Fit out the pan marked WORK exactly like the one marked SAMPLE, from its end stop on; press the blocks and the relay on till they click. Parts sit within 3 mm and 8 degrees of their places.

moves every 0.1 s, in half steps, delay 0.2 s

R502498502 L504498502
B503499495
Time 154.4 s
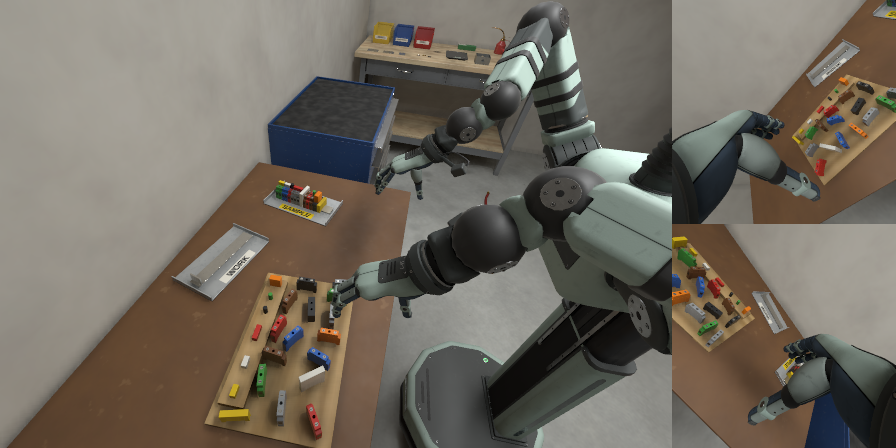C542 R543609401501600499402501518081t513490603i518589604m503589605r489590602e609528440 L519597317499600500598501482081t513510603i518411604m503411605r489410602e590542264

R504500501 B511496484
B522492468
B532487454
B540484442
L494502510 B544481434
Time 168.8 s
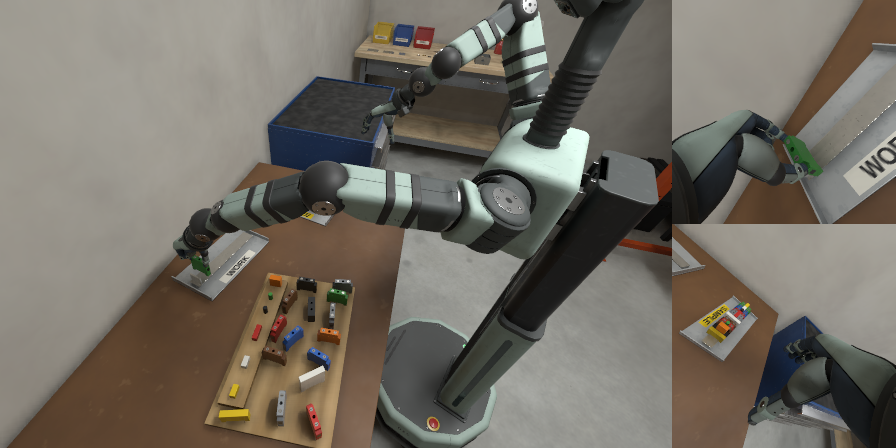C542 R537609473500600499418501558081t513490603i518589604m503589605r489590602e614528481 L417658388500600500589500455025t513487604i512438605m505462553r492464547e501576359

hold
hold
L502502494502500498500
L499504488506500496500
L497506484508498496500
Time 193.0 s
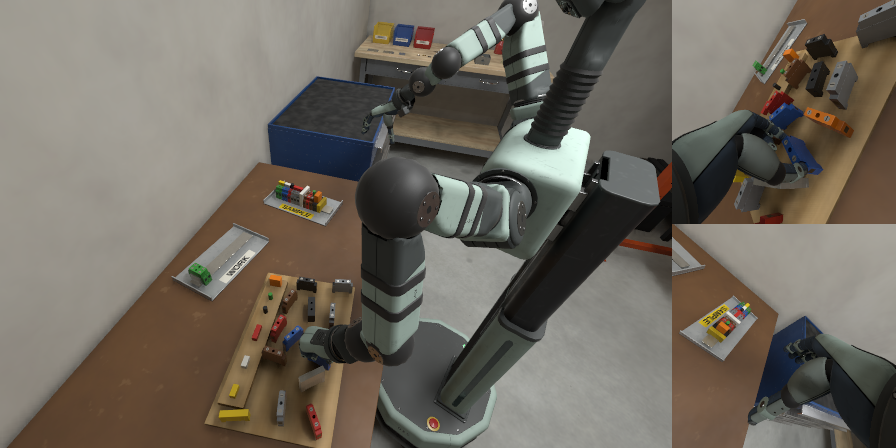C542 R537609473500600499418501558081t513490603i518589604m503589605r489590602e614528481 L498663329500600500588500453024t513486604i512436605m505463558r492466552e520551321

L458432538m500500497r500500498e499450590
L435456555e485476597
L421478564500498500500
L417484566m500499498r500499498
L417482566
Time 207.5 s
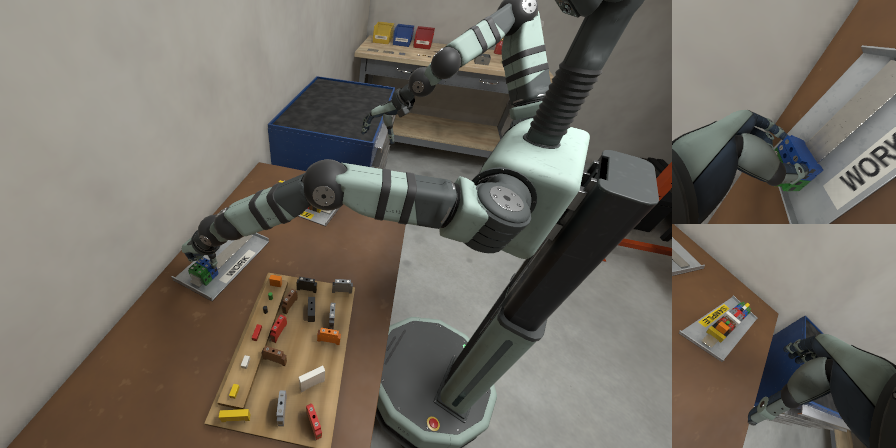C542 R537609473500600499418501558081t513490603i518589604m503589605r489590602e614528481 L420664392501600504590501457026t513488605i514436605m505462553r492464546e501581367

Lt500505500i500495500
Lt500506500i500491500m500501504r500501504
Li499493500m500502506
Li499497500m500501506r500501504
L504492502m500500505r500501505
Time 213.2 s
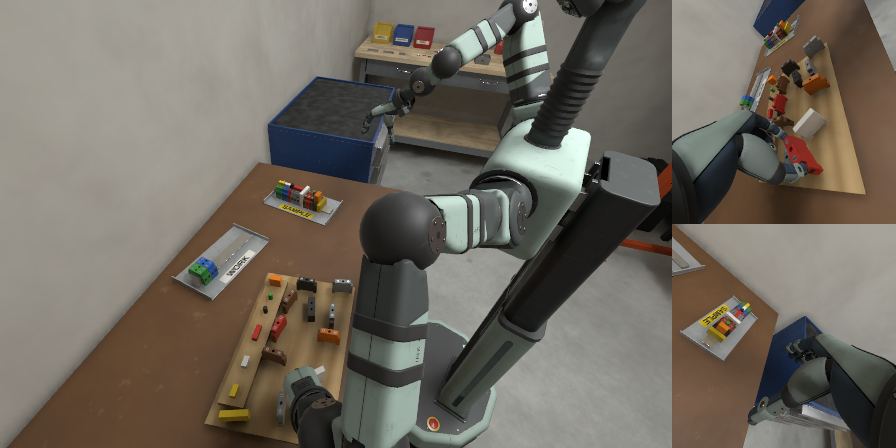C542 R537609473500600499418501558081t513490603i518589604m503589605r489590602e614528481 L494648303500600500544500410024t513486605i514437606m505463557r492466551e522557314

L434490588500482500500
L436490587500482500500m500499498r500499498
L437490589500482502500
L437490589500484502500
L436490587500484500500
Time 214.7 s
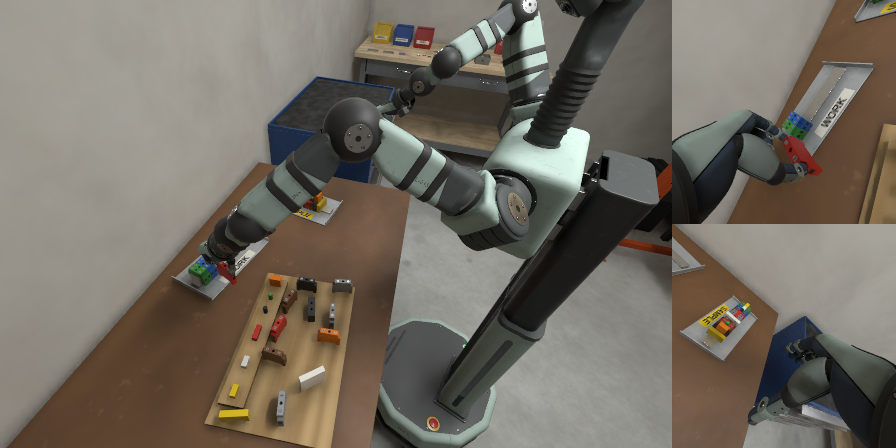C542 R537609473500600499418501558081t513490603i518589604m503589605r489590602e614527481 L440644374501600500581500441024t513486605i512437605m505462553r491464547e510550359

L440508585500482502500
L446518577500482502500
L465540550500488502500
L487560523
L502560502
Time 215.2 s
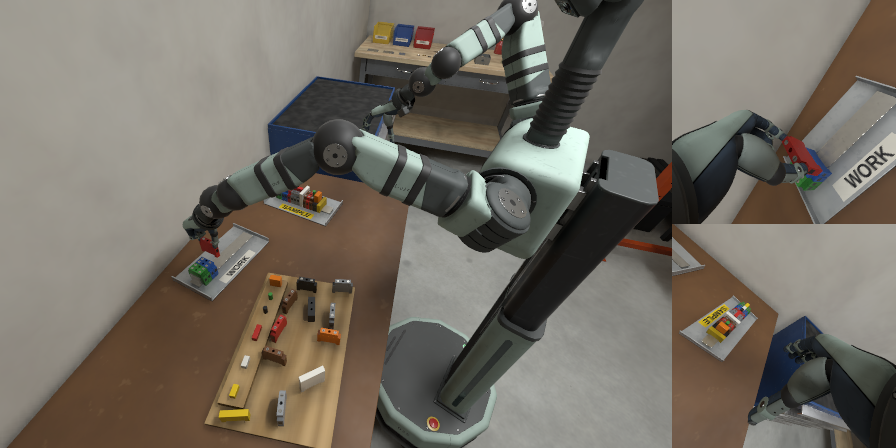C542 R537609473500600499418501558081t513490603i518589604m503589605r489590602e614527481 L424647395501600501589500454024t513487605i512437605m505462553r491464547e505564371

L508548494
L508526494
hold
L504498500t499486498i502513498r500499500
hold
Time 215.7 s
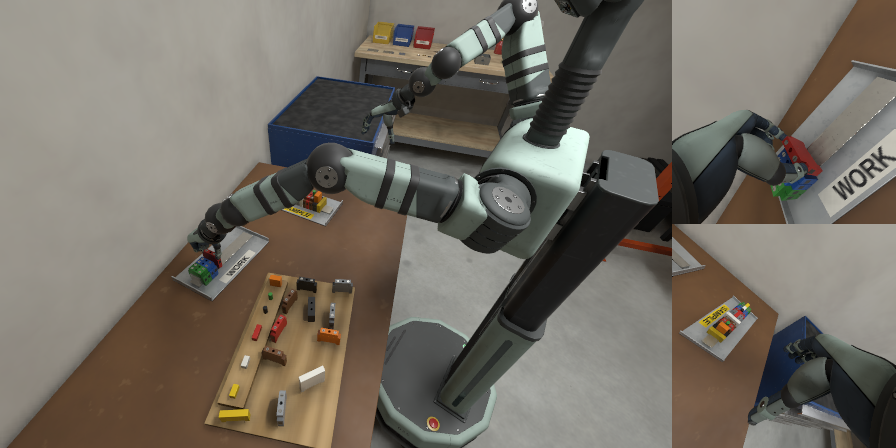C542 R537609473500600499418501558081t513490603i518589604m503589605r489590602e614527481 L422661397500600501590500455024t513487605i512437605m505462553r491464547e503575373

hold
L502500496502500498500
L500502492506502498500
L497502490506502498500t502487498
L500504492506502498500
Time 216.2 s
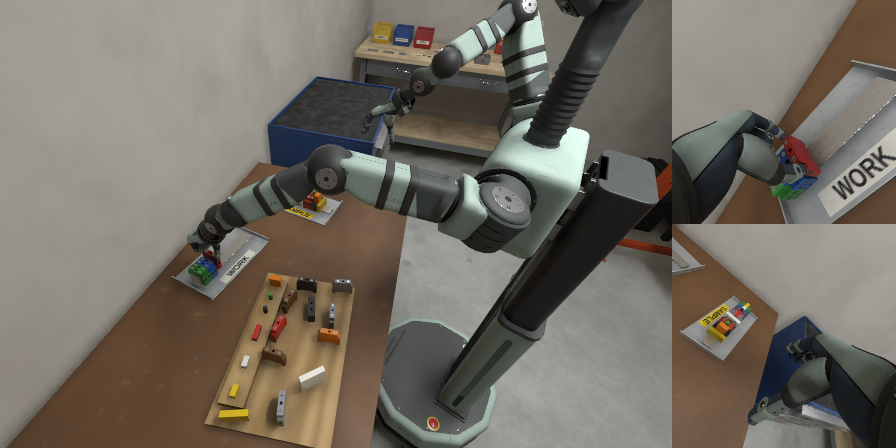C542 R537609473500600499418501558081t513490603i518589604m503589605r489590602e614527481 L422661396501600502589500455024t511486605i513437605m505462553r491463546e503576372

L502506494504502498500
L502508496
L502508498
L504510498
L504510498
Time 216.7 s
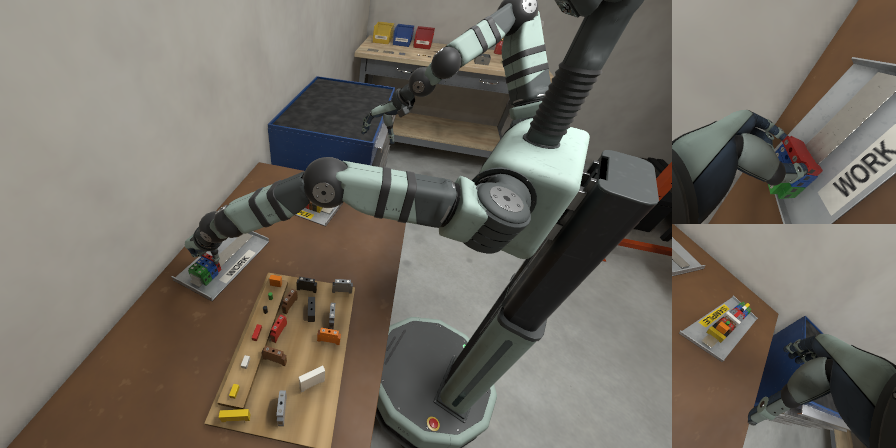C542 R537609473500600499418501558081t513490603i518589604m503589605r489590602e614527481 L421663395503600505589500454024t512486605i513437605m505462553r491463546e501580368

L504512498
hold
hold
hold
L504504498t500493499i501506499
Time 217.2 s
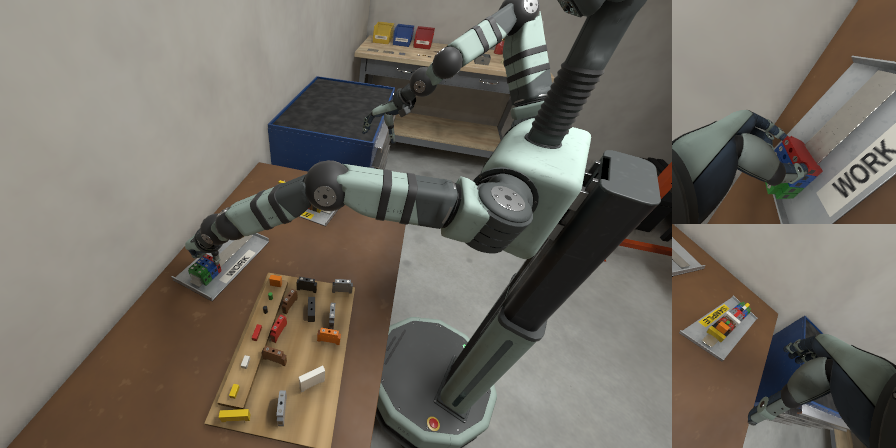C542 R538608473500600499418501558081t513490603i518589604m503589605r489590602e614527481 L421664395502600506589501454025t512487605i513437605m505462553r491463546e501582368

L506498498t500499500i500499500
Lt500501500
L504498498i500499500
Lt500501500i500499500
hold
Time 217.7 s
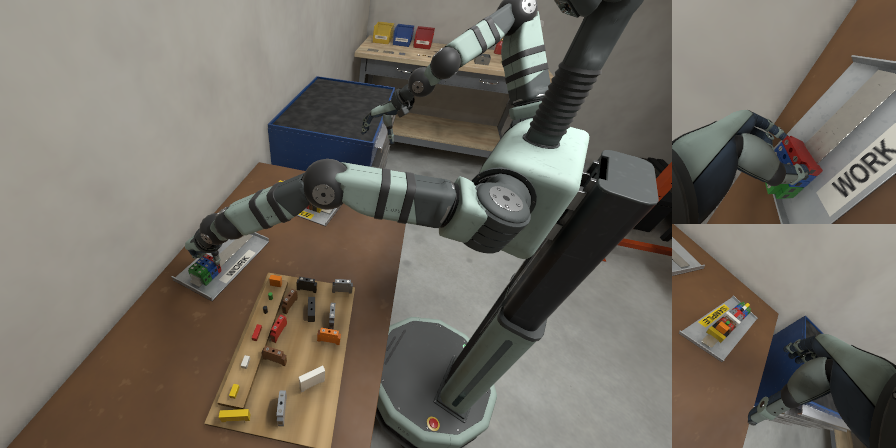C542 R537609473501600499418501558081t513490603i518589604m503589605r489590602e614528481 L421664395502600506589500454027t513489605i513436605m505462553r491463546e501581368

Lt500504500i500495500
Lt500506500i500491500m500501504r500501504
Lt500505500m500502506r501503505
Lt500502500i500497500m500501507r501502506
L504492502m500500505r500501505
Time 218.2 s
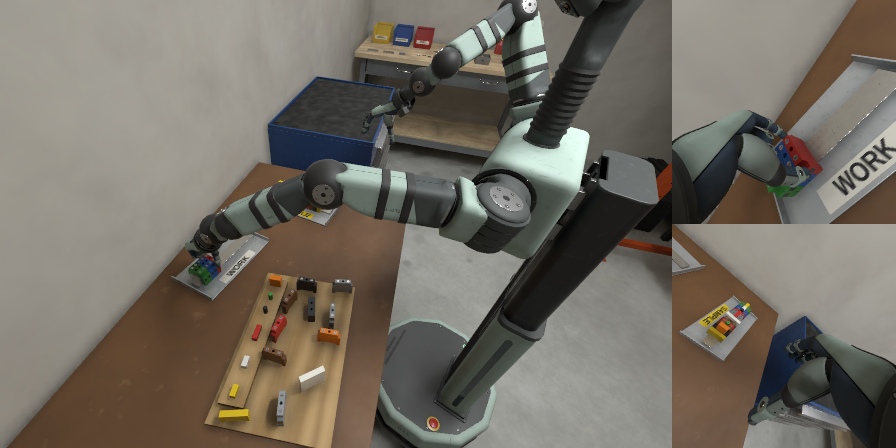C542 R537609473500600499418501558081t513490603i518589604m503589605r489590602e614527481 L421664394503600505589500454033t513492605i513431605m505463554r491464547e501581368

L506474500m500499504
L512456497r500500502
L531454488500510500500m500500501
L553462477498520500500r500500501
L574474468498530502500
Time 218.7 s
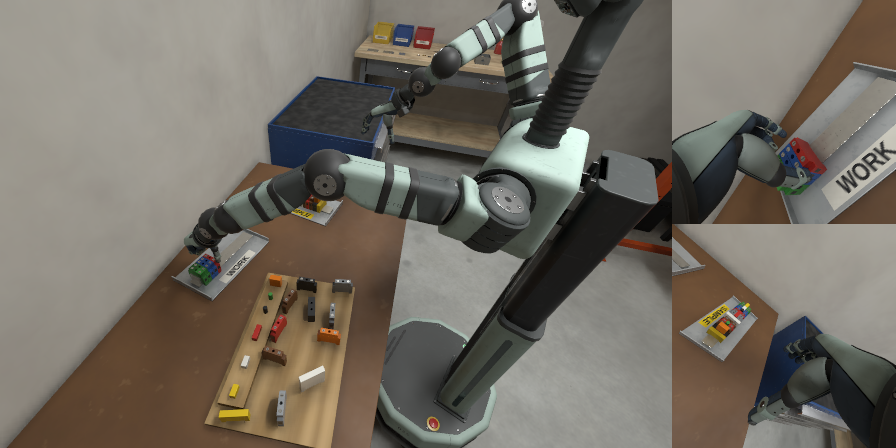C542 R537609473500600499418501558081t513490603i518589604m503589605r489590602e614527481 L422658394502600506588500453036t513494605i513427605m505463562r492466555e502576368

L592484461500536502500
L598490457500536500500
L598492457498538500500
L598494457498538500500
L600496457498538500500
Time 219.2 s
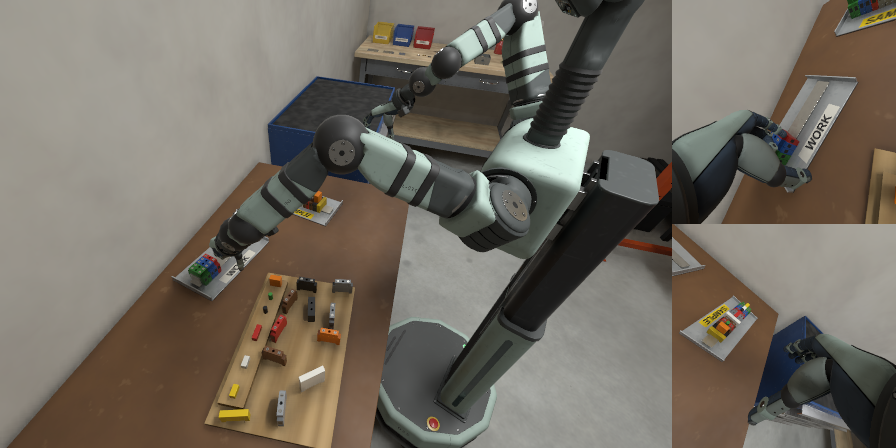C542 R537608473500600499418501558081t513490603i518589604m503589605r489590602e614527481 L444653384502600504571501429036t513494605i513427605m505463562r491466555e506559364

L598500457498538500500
L598502457498538500500
L598502457500538500500
L600504457500538500500
L598508457498538500500
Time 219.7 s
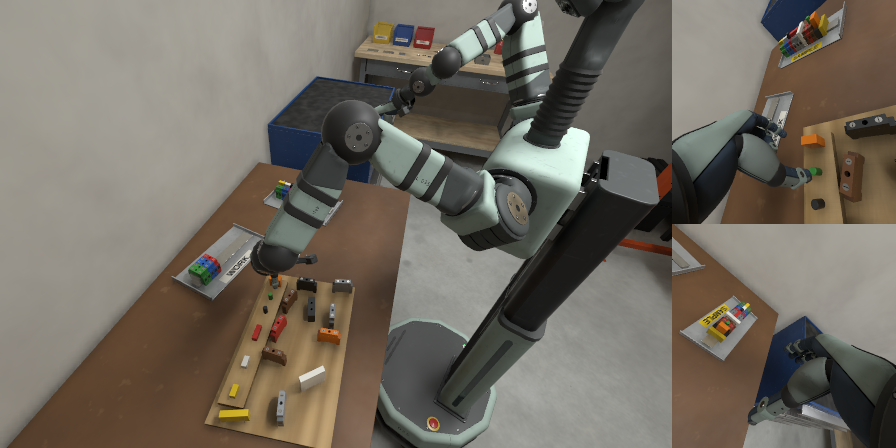C542 R537609473500600499418501558081t513490603i518589604m503589605r489590602e614527481 L467653374501600501545501411036t513494605i513427605m505463562r491466555e510551359

L598510457498538500500
L598510457500538500500
L594508459500536500500
L576506466500530500500
L553504477500522500500
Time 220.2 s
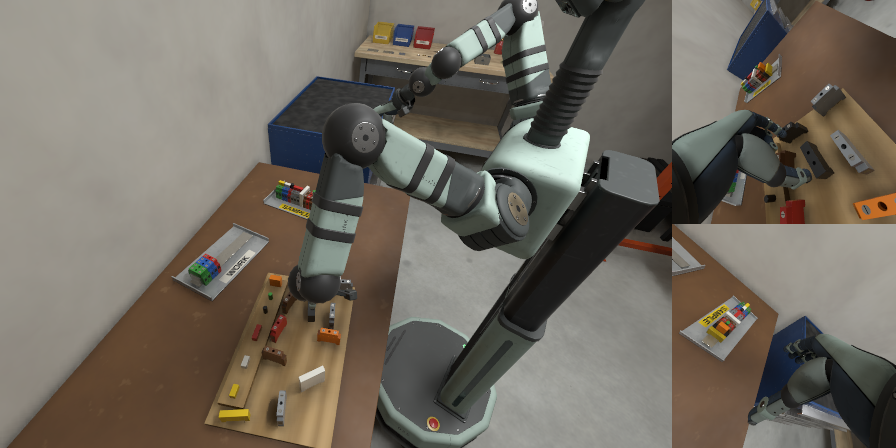C542 R537609473500600499418501558081t513490603i518589604m503589605r489590602e614528481 L496656361500600501509501400036t513494605i513427605m505463562r491466555e510550355

L529502488
hold
hold
hold
hold
hold
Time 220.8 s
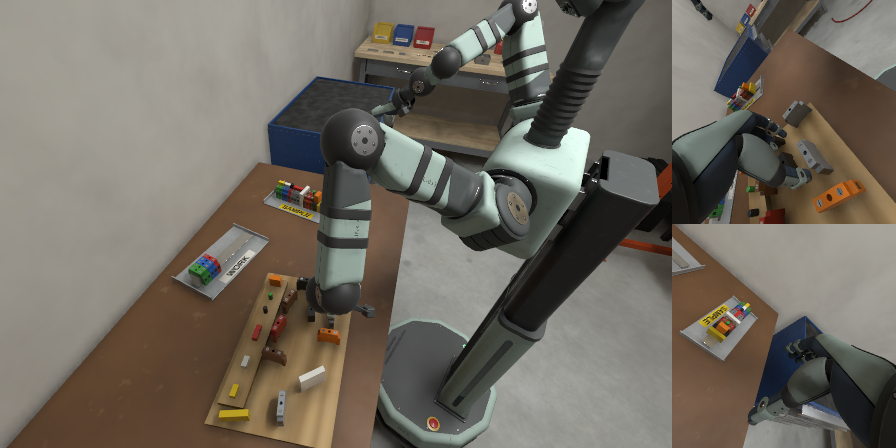C542 R537609473500600499418501558081t513490603i518589604m503589605r489590602e614528481 L505657357500600500496500400036t513494605i513427605m505463562r491466555e509552353

L502500500
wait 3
L506514500t500498500i500503500
L510528497498502500500
L508532498t500493500i500508500m500500498r500500498
L504526500t500499500i500501500m500500501r500501500
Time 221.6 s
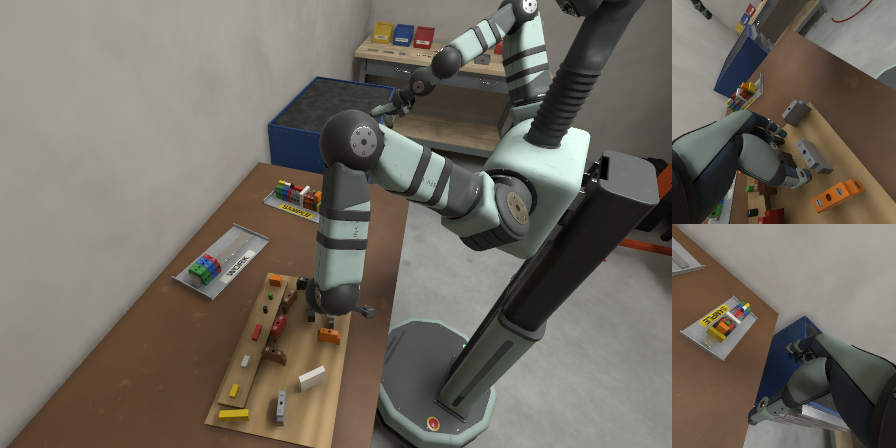C542 R537609473500600499418501558081t513490603i518589604m503589605r489590602e614528481 L505658357500600500496500400035t513494605i513428605m505463562r491466555e509553353

L502514502i500499500m500500501r500500501
Li500497500r500500501
L504498500
L504498500
Lt500499500i500502500
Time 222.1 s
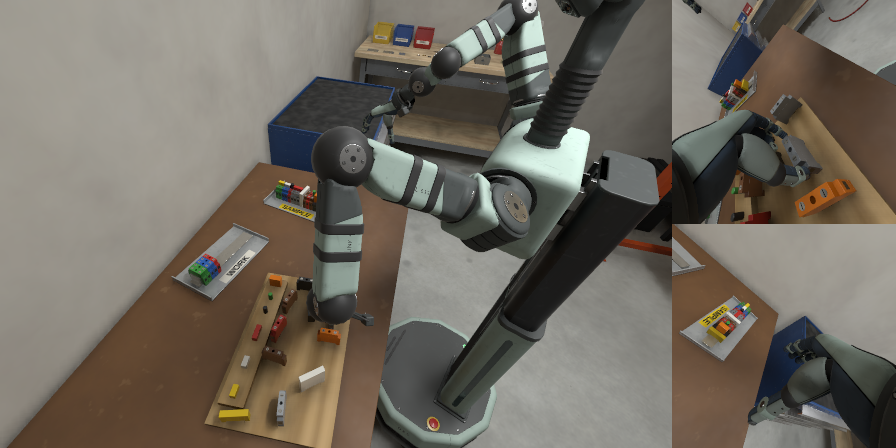C542 R537609473500600499418501558081t513490603i518589604m503589605r489590602e614528481 L506664357500600500495500400032t513491605i513431605m505463562r491466556e507558352

Lt500495500i500505500
hold
Li500505500
Lt500496500i500505500
Lt500500499i500501500
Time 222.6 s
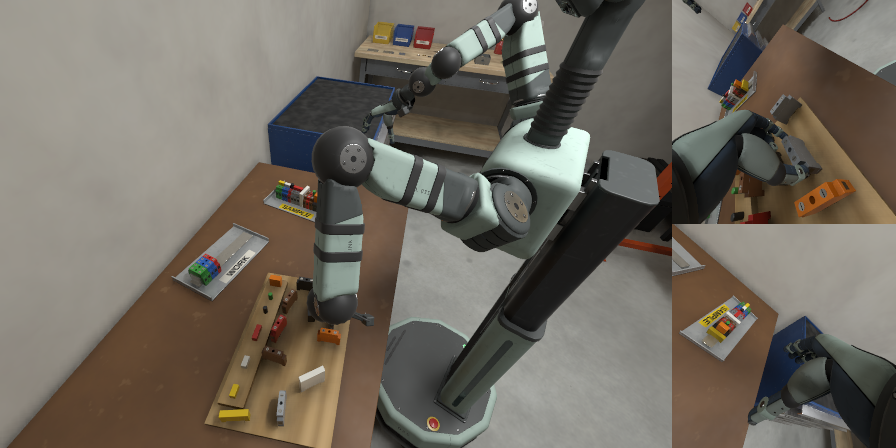C542 R537609473500600499418501558081t513490603i518589604m503589605r489590602e614528481 L506664356500600500495500400027t513488605i513434605m505463562r491466556e507558352

Lt500494499i500505499m500500499r500500499
Lt501489498i501510498m500500497r500500497
L502496500t501487498i502513497
L502478500i502512498m500500497
L500458502t500486498i501513498m500500497r500500498
L490438509500496500500t501486498r500500498
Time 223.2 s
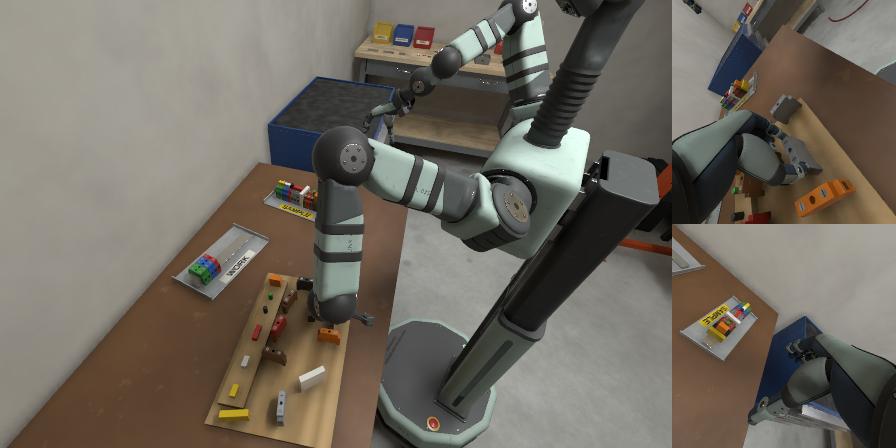C542 R537609473500600499418501558081t513490603i518589604m503589605r489590602e614528481 L506664356500600500495500400024t513487604i513437605m505463560r491466553e507557352

L475432517500492500500m500500497r500500498
L455450526500482500500
L438476535500470500500m500500497r500500498
L422490540500464500500
L416494544500464502500
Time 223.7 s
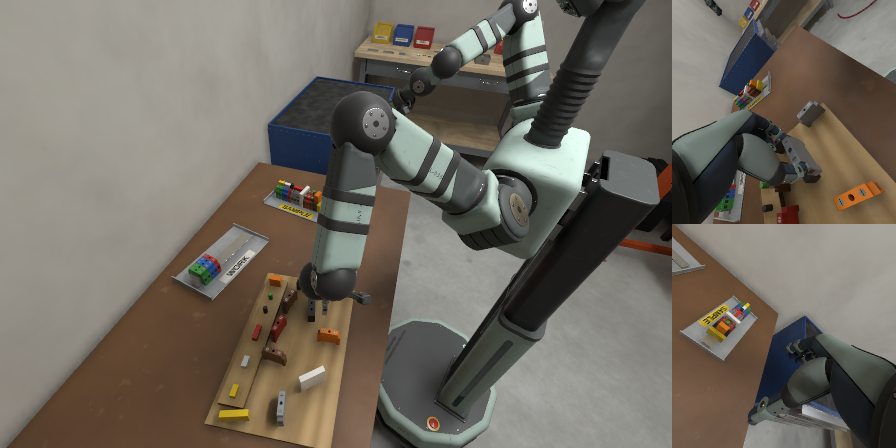C542 R538608473500600499418501558081t513490603i518589604m503589605r489590602e614528481 L500650360500600499502499400024t512486604i512437605m505463556r491466551e513546356

L414494547500464502500m500499498r500499498
L416496548500464502500e495510528
L416498548500464502500e494516530
L416502546500464502500
L416508546500464502500r500499499
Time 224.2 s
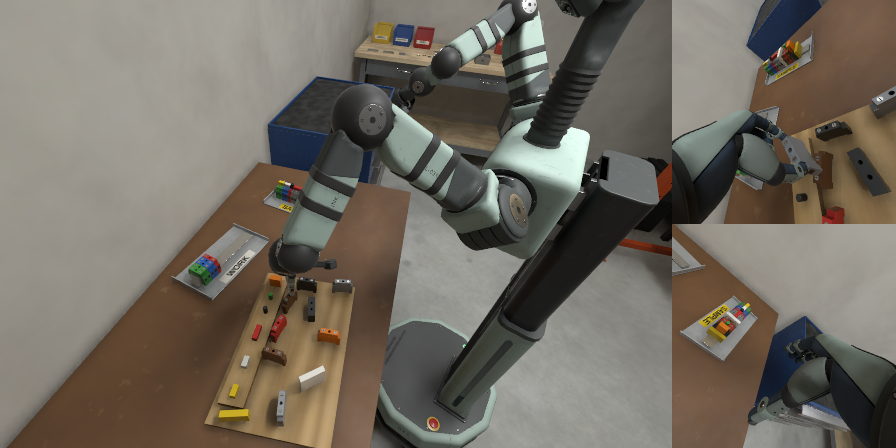C542 R537609473501600499418501558081t513490603i518589604m503589605r489590602e614528481 L479649370501600500532499405024t513486604i512437605m505463553r491466548e513546361

L414512547500466502500
L414516547500464500500
L416520546500464500500
L416524546500464502500
L416526544498464502500
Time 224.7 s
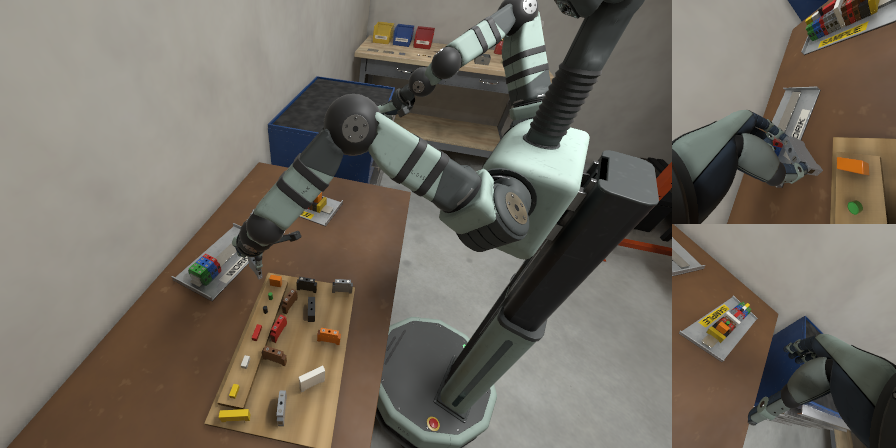C542 R537609473500600499418501558081t513490603i518589604m503589605r489590602e614528481 L453651384501600500563500423024t513486604i512437605m505462552r491464547e510553368

L418526544498464502500
L422524542500466502500
L438520533500474502500
L457514522498482502500
L481506511498490502500
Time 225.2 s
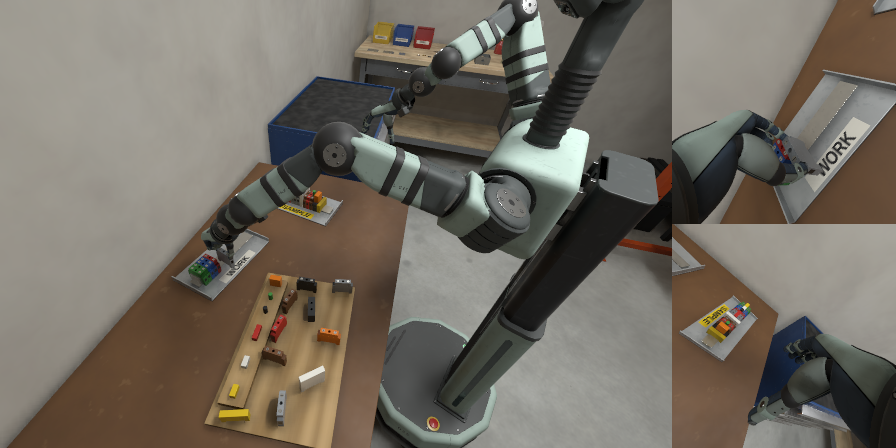C542 R537609473500600499418501558081t513490603i518589604m503589605r489590602e614528481 L432658395501600500583499445024t513486604i512437605m505462552r491464547e505568374

L498500504500496502500
hold
L504498498
L502500498500500500500
L500504492502500498500
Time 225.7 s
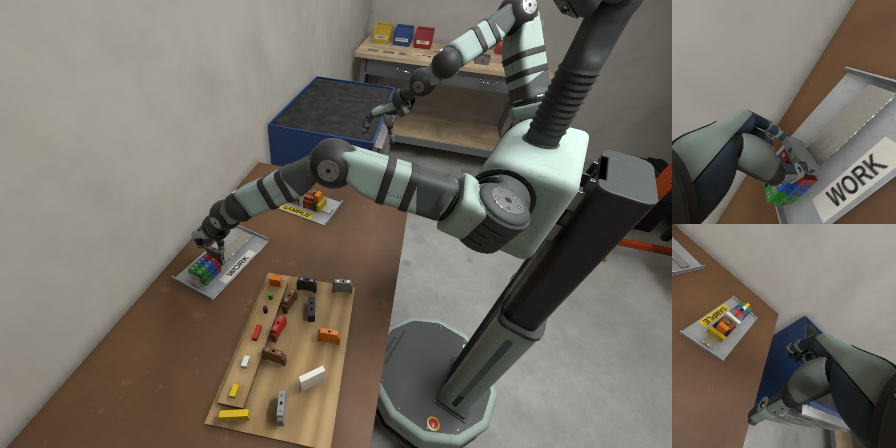C542 R537609473500600499418501558081t513490603i518589604m503589605r489590602e614528481 L424661400500600500589500455024t513486604i512437605m505462552r491464547e504575376

L499506486504502498500
L499506488504502500500
L502508492
L502510498
L504510498
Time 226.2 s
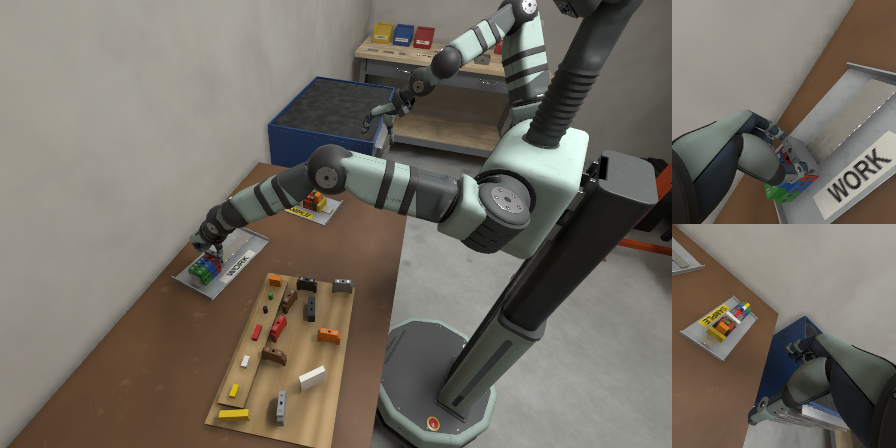C542 R537609473500600499418501558081t513490603i518589604m503589605r489590602e614528481 L423662398501600502589500454024t513486604i512437605m505462552r491464547e503577373

L504510498
L504510498
L504510498
hold
L504510498t500487498
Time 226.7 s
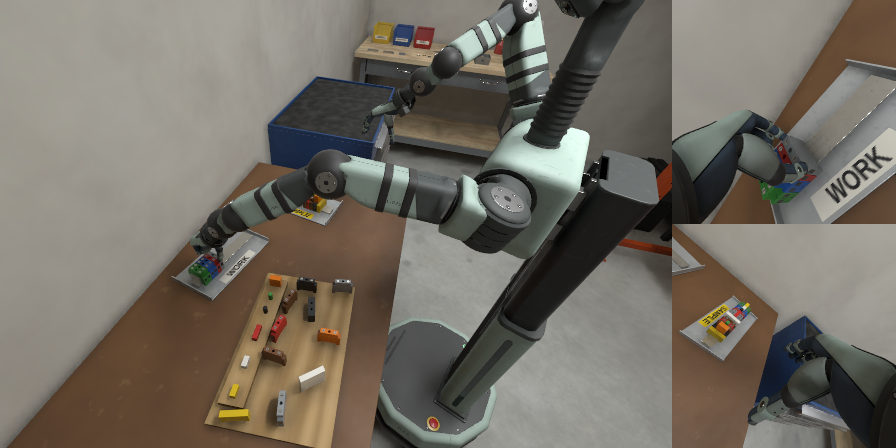C542 R538608473500600499418501558081t513490603i518589604m503589605r489590602e614528481 L423664398500600503589501454024t513486604i512437605m505462552r491464547e502579373

hold
Lt500490499i501510499
L504504496t500497500i500503500
L504500496t501500500i500499500
L504498496t500501500
L504498498i500499500
Lt499501500i500499500
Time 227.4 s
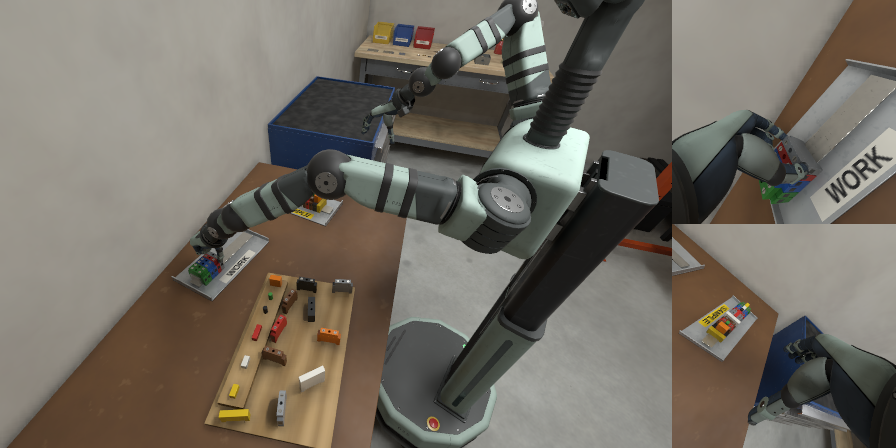C542 R537609473500600499418501558081t513490603i518589604m503589605r489590602e614528481 L423664398500600503589501454026t513487605i512436605m505462552r491464547e502579373

Lt500503500i500497500
Lt500506500i500492500m500501503r500501502
Li500492500m500500505r500502505
Li500495500m500500505r500502505
Lm500500505r500501505
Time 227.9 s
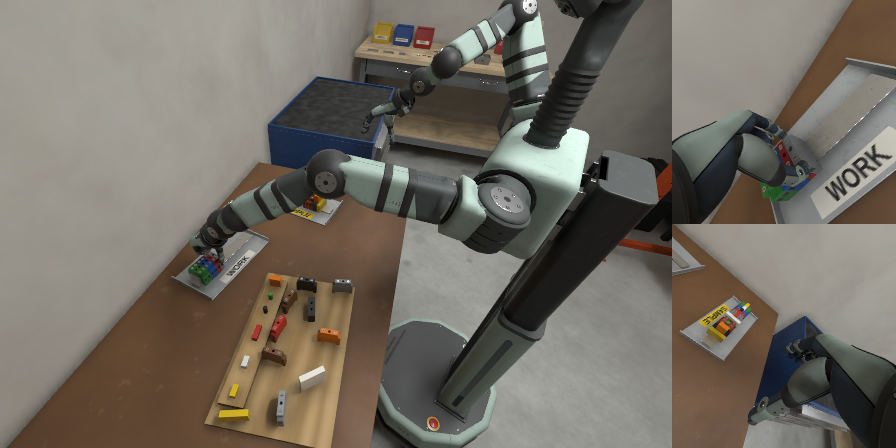C542 R537609473500600499418501558081t513490603i518589604m503589605r489590602e614528481 L423664397501600502589500454033t513492605i512430605m505463554r491465548e503579373

Li501501500m500500504r500500504
L506496502m500501504
Lr500500502
hold
L502496500
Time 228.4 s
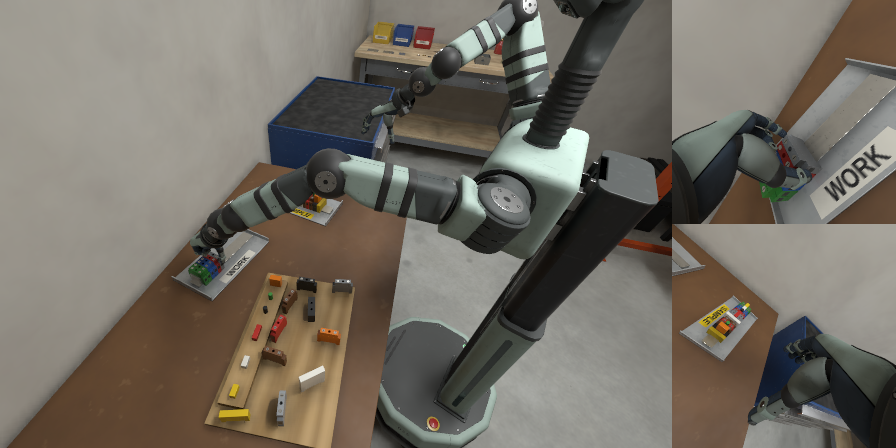C542 R537609473500600499418501558081t513490603i518589604m503589605r489590602e614528481 L423664397501600503589500454036t513494605i513427605m505463561r491466555e503578373

hold
L504486500
L506468498
L513454485500504500500
L526454465500512500500
L541464442500520500500
L552478423500526500500
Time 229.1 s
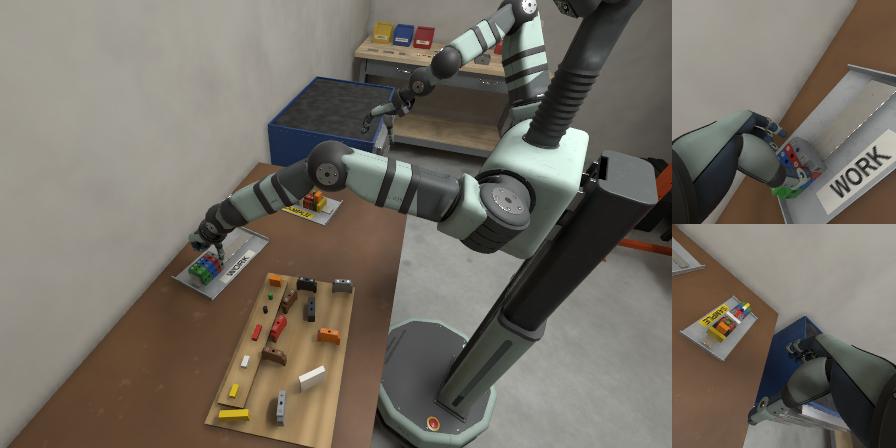C542 R537609473500600499418501558081t513490603i518589604m503589605r489590602e614528481 L424659396501600502588500453036t513494605i513428605m505464562r491467555e503573372

L556486415500528500500
L557488411500528498500
L560490413498530498500
L560490415498530500500
L560490413500530500500
